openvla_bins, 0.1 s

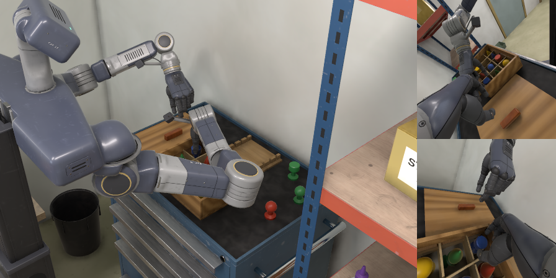R -38 17 1711, -9 74 67, 11 -66 74, 24, tips 15 20 125, 15 74 125, 6 43 72, -10 41 62, -21 38 57. L -105 -86 1766, 1 83 56, -46 -49 74, 18, tips 15 -24 124, 15 -70 125, 6 -43 74, -10 -40 66, -22 -39 59. Base. Camera 1090, 0 -81 -58

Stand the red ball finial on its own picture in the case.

134 128 119 126 130 127 65 128 128 128 128 128 128 128 128 128 128 128 128 128 128 128 128 128 128 128 128 128 48 128 128 128 128 128 128 128 128 128 128 128 128 128 128 128 128 128 128
